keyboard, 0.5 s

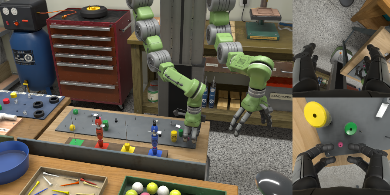R 187 859 1113, 0 100 0, 35 0 94, 30, tips 19 -23 130, 18 23 131, -18 22 130, -18 -22 130. L 393 709 985, 0 100 0, -95 1 -31, 126, tips 18 74 147, 18 -74 147, -18 -74 147, -18 74 147. Base. Camera 871, -1 50 87, 100 2 0

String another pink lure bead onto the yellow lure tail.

R> d1 f13 x15 thumb -1 6 0 index 0 -9 -1 middle 0 -9 0 ring 0 9 0
